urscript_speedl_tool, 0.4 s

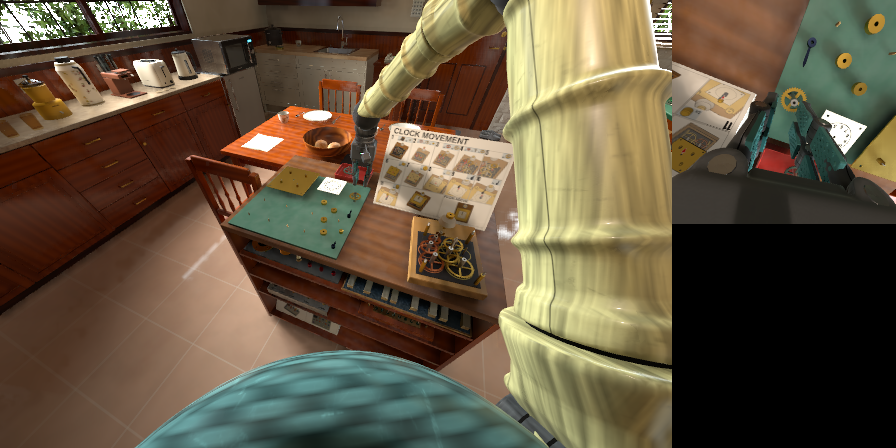R 95 486 716, 0 100 -2, -96 1 28, 26. Base. Camera 606, 0 71 70, 100 0 0

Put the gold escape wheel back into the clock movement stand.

speedl(in_tool([-0.020, 0.039, 0.074, 0.00, 0.00, 0.00]), a=5)
rq_move(195)
set_base([0.000, 0.000, 0.000])
